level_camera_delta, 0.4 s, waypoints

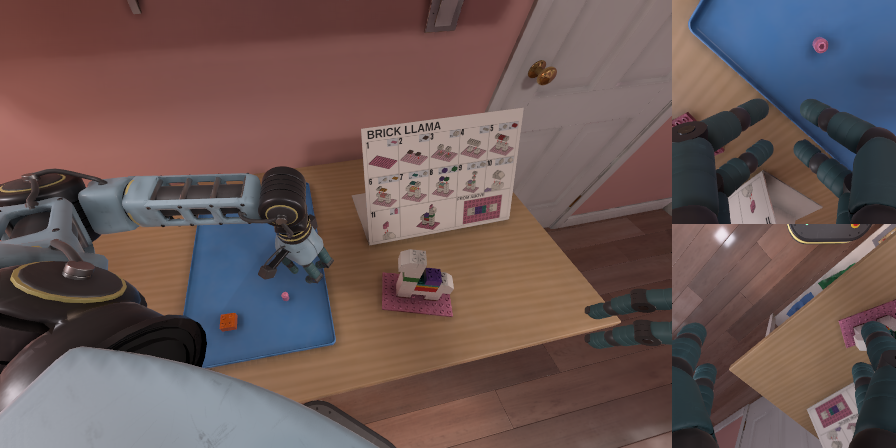R 356 324 78, 0 100 0, -88 0 48, 112, tips 19 -66 131, 19 66 131, -19 66 131, -19 -66 131. L -61 521 296, 8 100 4, -82 4 57, 22, tips 19 19 130, 19 -19 130, -19 -16 129, -19 16 129. Base. Camera 644, 0 79 62, 100 0 0

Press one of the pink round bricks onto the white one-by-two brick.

R500500500500500500500i500500500m500500500 L447556499499475505504t500502502i500498502m500495502r500505502 B500500500
